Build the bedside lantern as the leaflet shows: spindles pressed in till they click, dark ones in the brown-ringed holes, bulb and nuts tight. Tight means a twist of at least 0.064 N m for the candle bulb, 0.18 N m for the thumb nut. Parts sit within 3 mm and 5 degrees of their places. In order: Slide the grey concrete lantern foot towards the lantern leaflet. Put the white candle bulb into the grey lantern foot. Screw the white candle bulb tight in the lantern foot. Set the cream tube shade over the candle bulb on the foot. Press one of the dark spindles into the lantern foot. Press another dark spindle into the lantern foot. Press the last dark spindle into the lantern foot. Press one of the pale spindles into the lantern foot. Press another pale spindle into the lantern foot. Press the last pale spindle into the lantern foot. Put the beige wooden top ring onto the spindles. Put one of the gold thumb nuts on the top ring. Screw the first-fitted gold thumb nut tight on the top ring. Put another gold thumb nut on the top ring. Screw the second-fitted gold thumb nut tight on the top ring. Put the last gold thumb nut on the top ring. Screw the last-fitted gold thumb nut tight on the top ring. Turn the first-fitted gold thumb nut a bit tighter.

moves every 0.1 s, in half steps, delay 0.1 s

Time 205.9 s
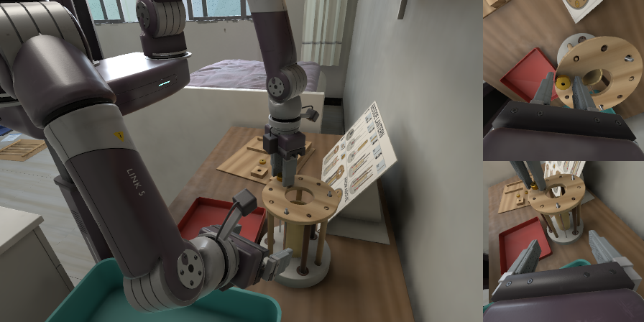C531 R505592335548557567581500442094e444508328 L521594386500600500551500414039e497475408

L499498503500388500500
L499498503500388500500
L499498503500388500500
L498498501500390500500
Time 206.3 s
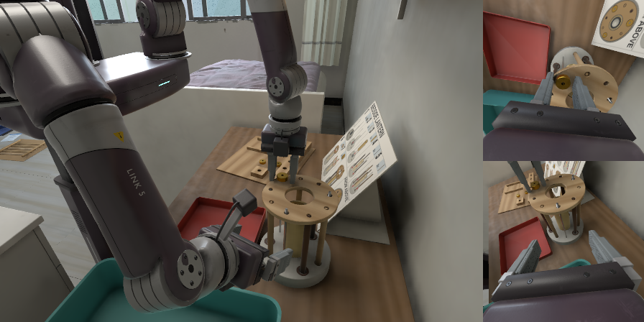C531 R505592335548557567581500442094e444508328 L521594386500600500598500480039e497475408

L498498501500390500500
L499500503500388500500
L499500503500388500500
L499498503500390500500
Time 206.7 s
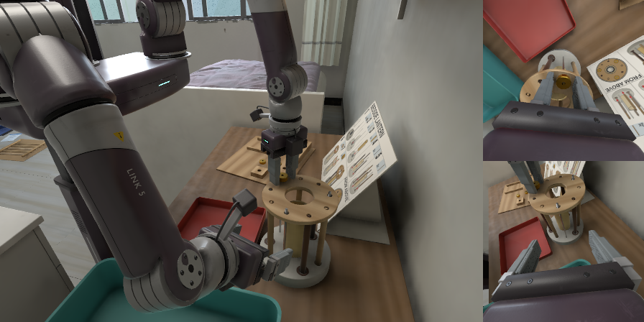C531 R505592335548557567581500442094e444508328 L521594386500600501581500558039e497475408

L498498501500390500500
L498498501500388500500
L498498501499388498500
L499498503499390498500
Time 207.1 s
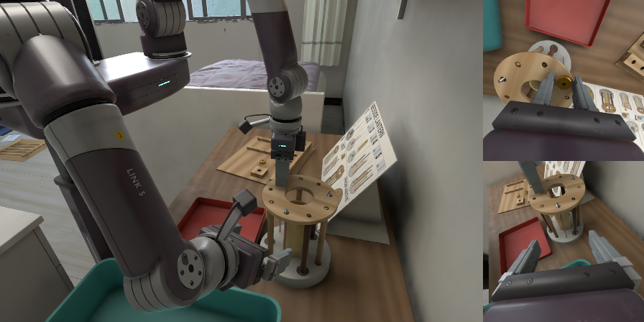C531 R505592335548557567581500442094e444508328 L520594386499600501512499599039e497475408

L499498503498390501500
L499498503498388501500
L498498501500388500500
L498500501500388500500
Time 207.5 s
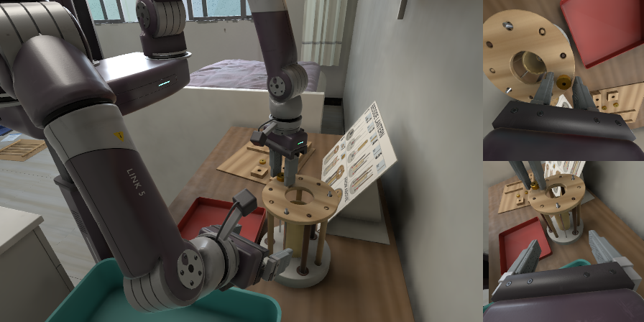C531 R505592335548557567581500442094e444508328 L521594386499600500435500576039e497475408

L499500503500390500500
L499498503500390500500
L499498503500388500500
L499498503499388498500
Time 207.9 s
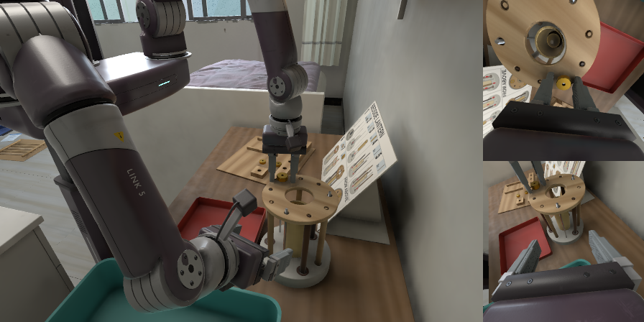C531 R505592335548557567581500442094e444508328 L521594386499600500400499504039e497475408

L499498503501396497462
L498498501500432500500
L498498501500468500500
hold
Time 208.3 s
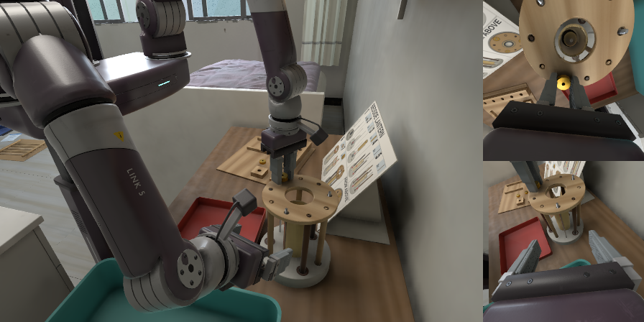C531 R505592335548557567581500442094e444508328 L521594386500600500416500445027e497475408

hold
hold
L498498501500546500500
L498498501500592500500
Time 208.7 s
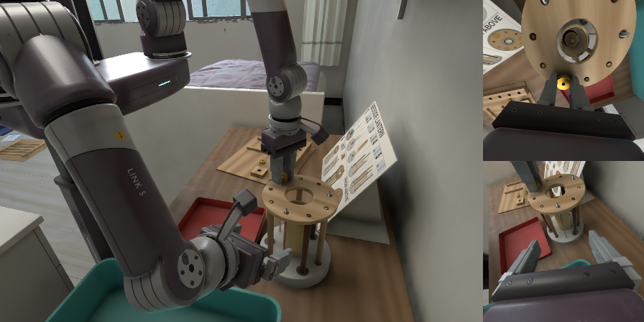C531 R505592335548557567581500442094e444508328 L521594386500600500416500446027e497475408

L498498501500610500500
L498498501500610500500
L498498501500612500500
L500498500500612500500
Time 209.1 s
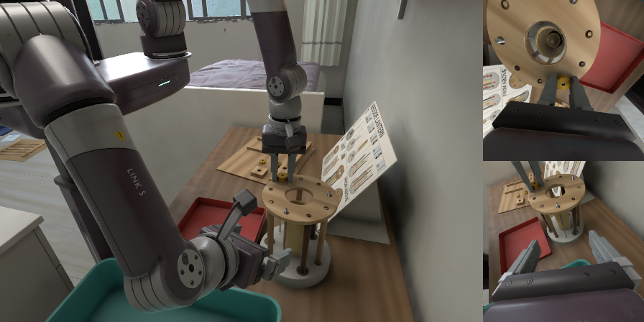C531 R505592335548557567581500442094e444508328 L520594386500600500403500524027e497475408

L500498500500610500500
L500498500500610500500
L500498500500612500500
L500498500500612500500
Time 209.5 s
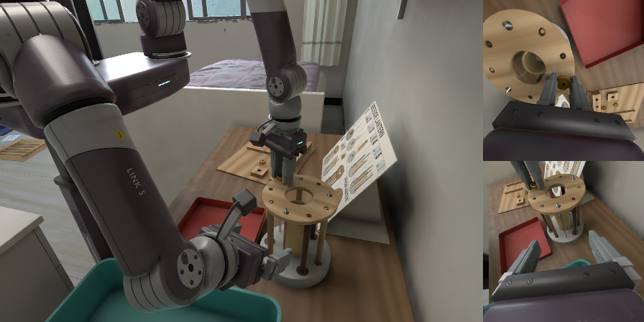C531 R505592335548557567581500442094e444508328 L520594386500600500452500588027e497475408

L500498500500612500500
L500498500500610500500
L500498500500610500500
L500498500500612500500
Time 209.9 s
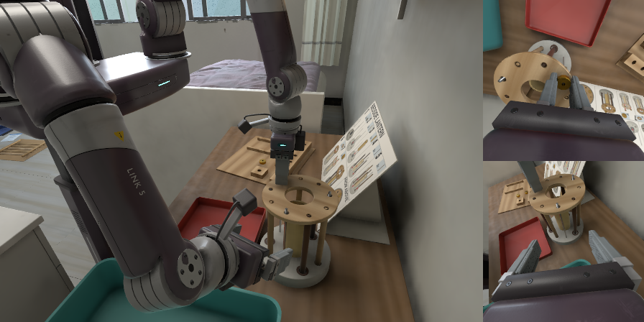C531 R505592335548557567581500442094e444508328 L520594386500600500532500595027e497475408

L500498500500612500500
L500498500500612500500
L500498500500612500500
L500498500500612500500
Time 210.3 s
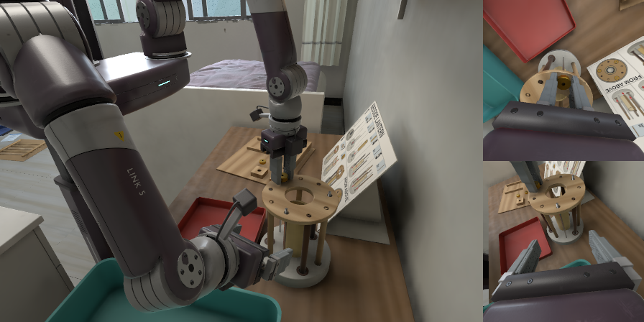C531 R505592335548557567581500442094e444508328 L520594386500600500591500540027e497475408

L499498498500610500500
L499498498500610500500
L499498498500612500500
L499498498500612500500
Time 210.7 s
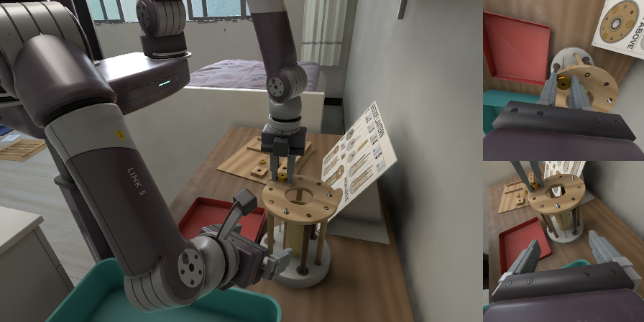C531 R505592335548557567581500442094e444508328 L520594386500600501592500460027e497475408

L499498498500612500500
L499498498500612500500
L499498498500612500500
L497498499500610500500
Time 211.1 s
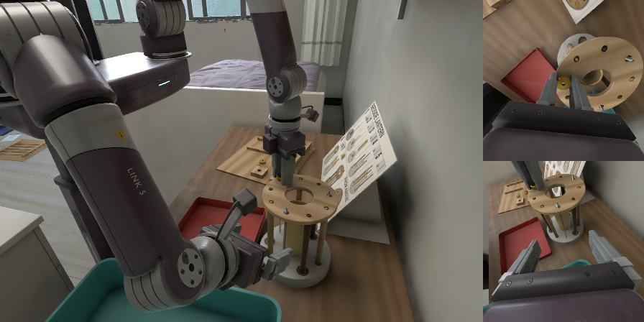C531 R505592335548557567581500442094e444508328 L521594386500600500533500405027e497475408

L497498499500610500500
L498498501500606500500
L498498501500570500500
L498498501500532500513
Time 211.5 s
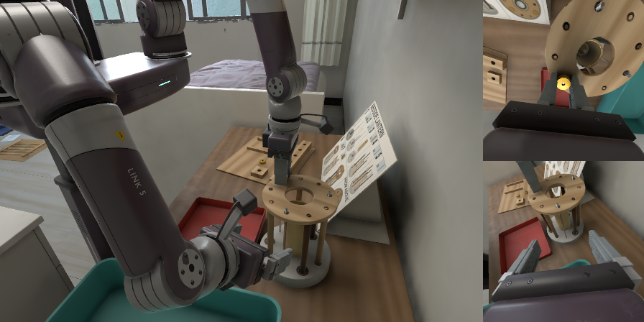C531 R505592335548557567581500442094e444508328 L521594386500600500458500409027e497475408

hold
hold
hold
hold
hold
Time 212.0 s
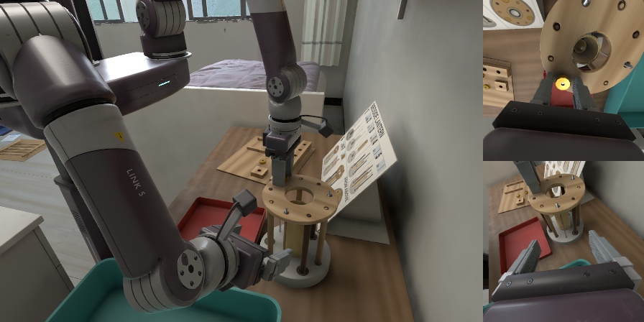C531 R505592335548557567581500442094e444508328 L520594386500600500451500413040e497475408

L500474524500478500500
L501452548500452500503
L503462576500434500500
L504488598500424500500
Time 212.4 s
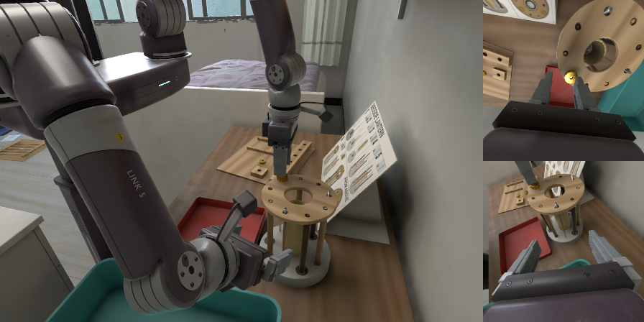C531 R505592335548557567581500442094e444508328 L521588392500600500472500404043e496470412

L507512603500418500500
L509528602501416502500
L510540600501414502500
L509546598502412499500
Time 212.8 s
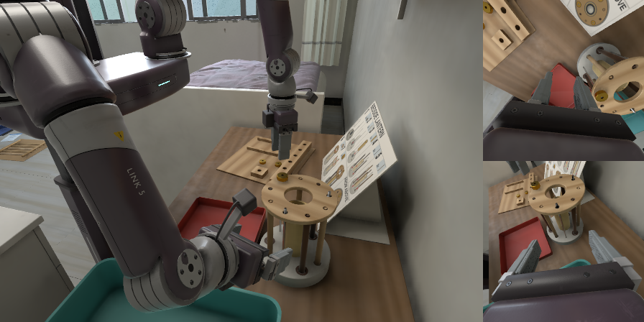C531 R505592335548557567581500442094e444508328 L523592414500600499531500405043e502468424

L510548595502410499500
L509550593500408500500
L511552592502408499500
L511554592502408499500
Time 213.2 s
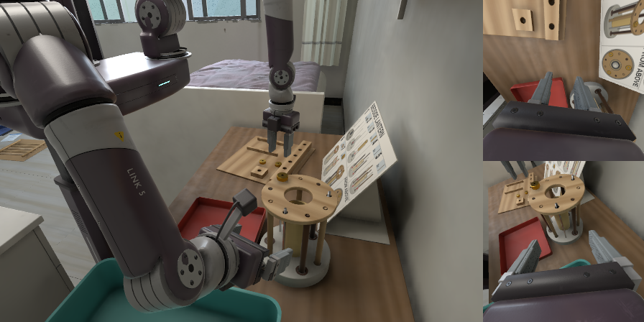C531 R505592335548557567581500442094e444508328 L525602433499600499583500445043e510476436

L512554592502406499500
L512554592500406500500
L512554590500406500500
L512554590501404497500
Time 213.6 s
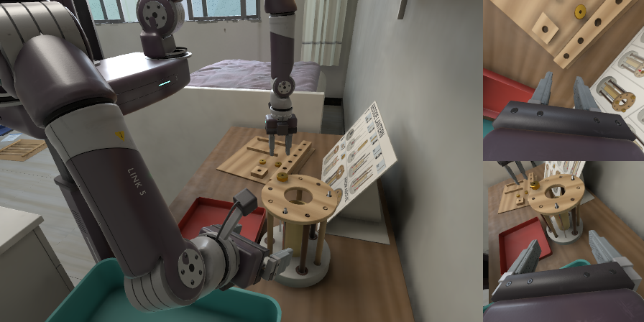C531 R505592335548557567581500442094e444508328 L528614452499600499600501510043e516487451

L510556591502404499500
L509556589502408499500
L507552581502414499500
L507548570502424499500
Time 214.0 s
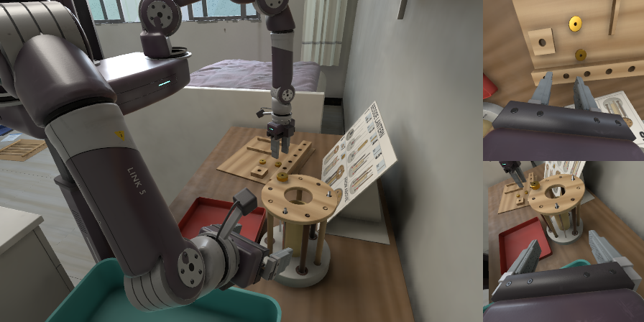C531 R505592335548557567581500442094e444508328 L531626471499600499571501571043e519499467

L504544556502436499500
L502536541502450499500e476546525
L500520524502472499500
L497504508502490499500
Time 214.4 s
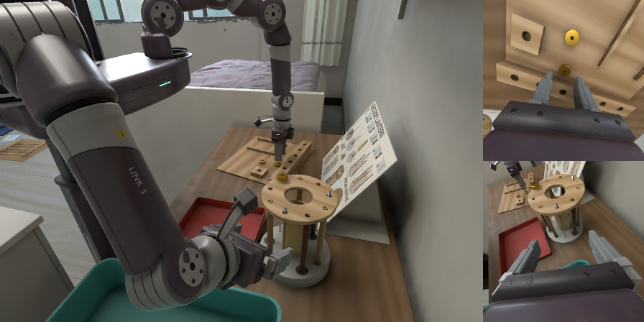C531 R505592335548557567581500442094e444508328 L533635481499600499535501594043e518509477

hold
hold
hold
hold
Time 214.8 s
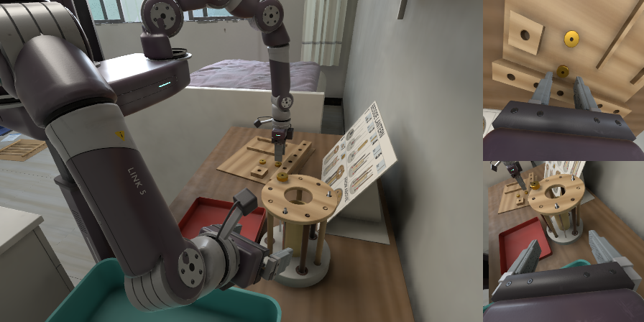C531 R505592335547557567581500442094e444508328 L533635482499600500533501594043e517510477

hold
L497498499
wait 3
L496522500499500498495
L491544500
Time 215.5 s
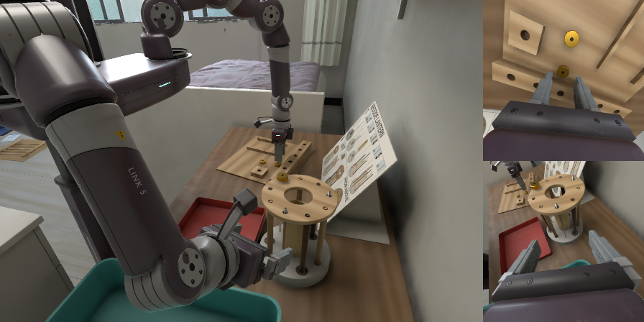C531 R505592335547557567581500442094e444508328 L533636482500600500533500594043e517510477

L490544498
L493530499
L496514500
hold
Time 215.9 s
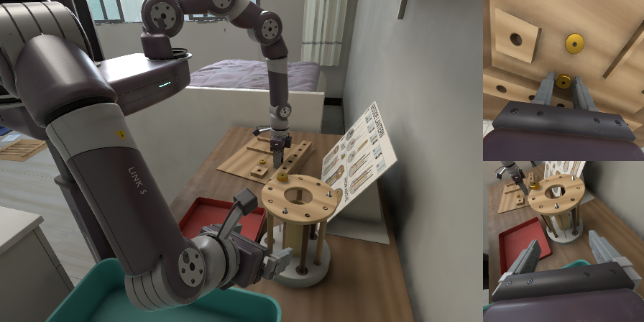C531 R505592335548557567581500442094e444508328 L532644481500600499533501594038e516519477

L497498499
L497498499502500499462
hold
hold
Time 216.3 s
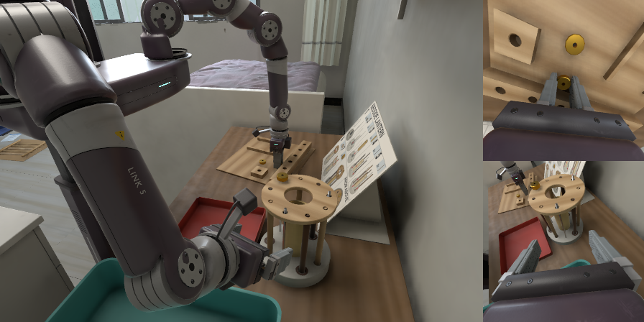C531 R505592335548557567581500442094e444508328 L531644481500600500533500594027e516519477

hold
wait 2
L491464480500476500500
L481434456500452500500
L473424433500444500500
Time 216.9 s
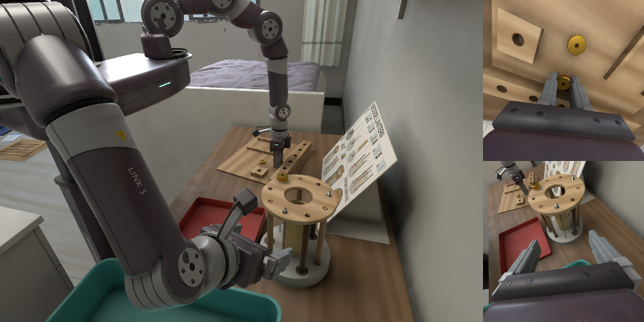C531 R505592335547557567581500442094e444508328 L531642480500600500527500596027e517516476

L468432418498446501500
L467438412499448503500
L465442408499450503500
L467446407498454501500
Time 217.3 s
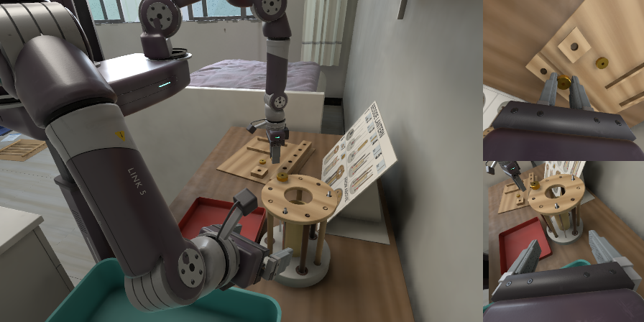C531 R505592335547557567581500442094e444508328 L525627464501600501487499599027e517501463

L468448405498456501500
L467448403496458502500
L467448403496458502500
L470448404498460501500
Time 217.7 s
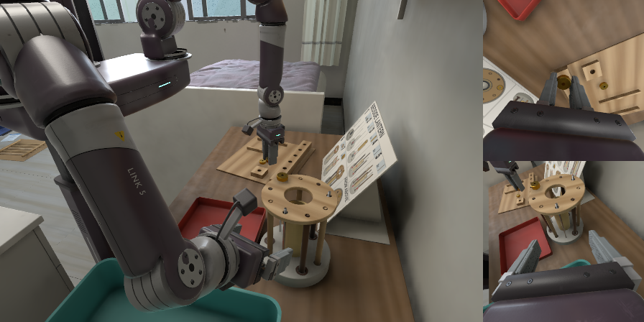C531 R505592335547557567581500442094e444508328 L518616444500600501456499590027e510490445

L472450403498462501500
L473450402498460501500
L478448402496458502500
L482446402496458502500
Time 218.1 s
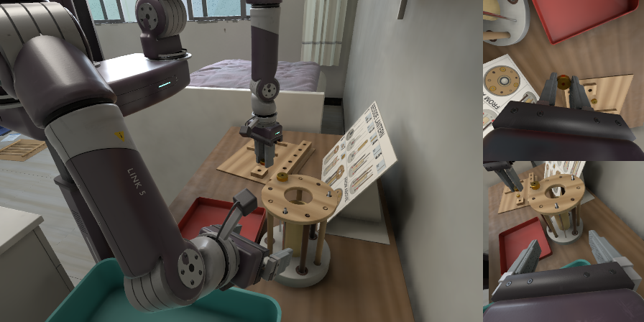C531 R505592335547557567581500442094e444508328 L513606423500600501432500573027e505479427

L486446400498456501500
L492450400498452501500
L499450396499446503500e452470459
L509452394502444504500e455480466
